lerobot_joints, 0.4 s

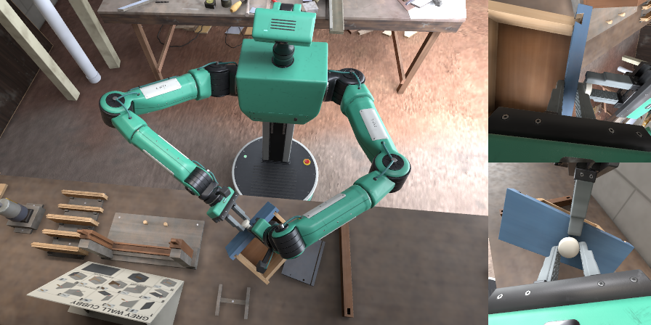R joints 115 48 -117 114 -78 21 161, 615 -82 285, 41 72 -57, 91 -30 27, 31. L joints 101 16 -95 69 -48 79 20, 643 -41 292, -28 -49 -83, -41 -72 56, 18. Torso joints 621. Base. Camera 899 13 1269, -46 -11 -88, -13 99 -5
{"right_j1.pos": 114.6, "right_j2.pos": 47.8, "right_j3.pos": -116.8, "right_j4.pos": 113.5, "right_j5.pos": -78.3, "right_j6.pos": 20.9, "right_j7.pos": 160.8, "right_grip.pos": 28, "left_j1.pos": 100.7, "left_j2.pos": 16.1, "left_j3.pos": -94.9, "left_j4.pos": 68.7, "left_j5.pos": -48.0, "left_j6.pos": 79.1, "left_j7.pos": 20.1, "left_grip.pos": 16, "t1.pos": 620.7, "forward.pos": 0.0, "left.pos": 0.0, "turn_left.pos": 0.0}

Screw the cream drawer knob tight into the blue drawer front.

{"right_j1.pos": 115.3, "right_j2.pos": 47.5, "right_j3.pos": -117.5, "right_j4.pos": 113.3, "right_j5.pos": -78.9, "right_j6.pos": 20.3, "right_j7.pos": 164.7, "right_grip.pos": 0, "left_j1.pos": 100.7, "left_j2.pos": 16.2, "left_j3.pos": -95.0, "left_j4.pos": 69.4, "left_j5.pos": -48.2, "left_j6.pos": 78.7, "left_j7.pos": 20.3, "left_grip.pos": 0, "t1.pos": 620.9, "forward.pos": 0.0, "left.pos": -0.1, "turn_left.pos": 0.0}
